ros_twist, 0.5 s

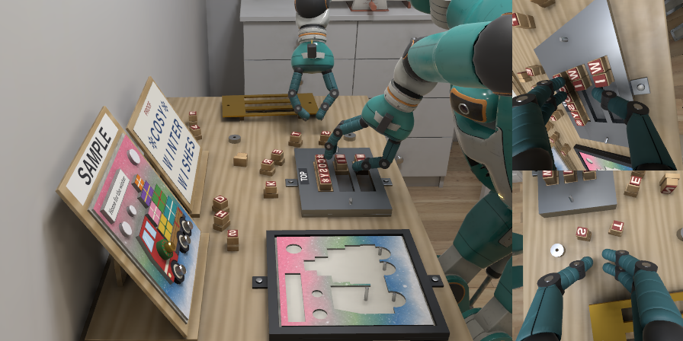R 416 -155 895, 11 50 -86, 97 -24 -2, 13, tips 0 -15 146, 12 14 147, -12 15 147. L 394 61 881, 35 -22 -91, -74 54 -41, 37, tips 0 0 141, 12 -54 147, -12 -54 147. Base. Camera 759 965 1408, -17 -86 -49, -98 20 -1

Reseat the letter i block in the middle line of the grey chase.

right_twist: {linear: {x: 0.000, y: 0.000, z: 0.000}, angular: {x: 0.00, y: 0.00, z: 0.00}}
right_gripper: {position: 0.013}
right_thumb: {thumb_x: 0.000, thumb_y: 0.000, thumb_z: 0.000}
right_index: {index_x: 0.000, index_y: 0.000, index_z: 0.000}
right_middle: {middle_x: 0.000, middle_y: 0.000, middle_z: 0.000}
left_twist: {linear: {x: 0.010, y: -0.006, z: -0.024}, angular: {x: 0.00, y: 0.00, z: 0.00}}
left_gripper: {position: 0.044}
left_thumb: {thumb_x: 0.000, thumb_y: 0.018, thumb_z: 0.006}
left_index: {index_x: 0.000, index_y: 0.000, index_z: 0.000}
left_middle: {middle_x: 0.000, middle_y: 0.000, middle_z: 0.000}
cmd_vel: {linear: {x: 0.000, y: 0.000}, angular: {z: 0.000}}
